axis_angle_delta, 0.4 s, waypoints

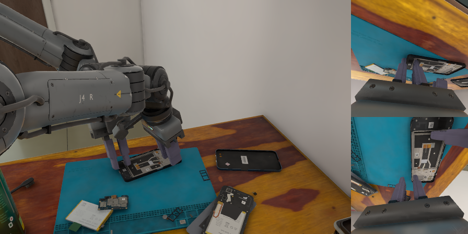R 361 -7 43, 24 5 -97, -33 94 -4, 22. L 244 28 23, 10 -49 -86, 98 19 0, 19. Base. Camera 201 -550 513, 25 80 -54, 95 -30 0

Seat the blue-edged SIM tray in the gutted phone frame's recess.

right position: 5.0 -2.0 0.1; rotation: -0.21 0.57 0.79 22.8
left position: -0.1 0.1 -0.3; rotation: 0.83 0.54 -0.12 0.3; gripper: 1.3
base: 0.0 0.0 0.0
